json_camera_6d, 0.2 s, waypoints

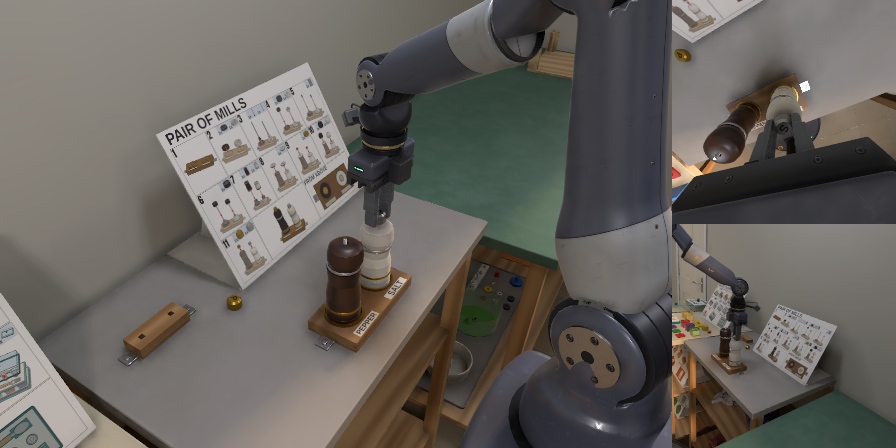R 68 -16 865, -1 82 58, 64 -43 63, 24. Base. Camera 648, 1 -82 -58
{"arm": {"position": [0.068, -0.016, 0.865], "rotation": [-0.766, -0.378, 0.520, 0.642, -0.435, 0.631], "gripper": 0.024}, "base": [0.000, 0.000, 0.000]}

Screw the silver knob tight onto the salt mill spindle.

{"arm": {"position": [0.069, -0.015, 0.867], "rotation": [-0.772, -0.374, 0.514, 0.636, -0.438, 0.636], "gripper": 0.035}, "base": [0.000, 0.000, 0.000]}
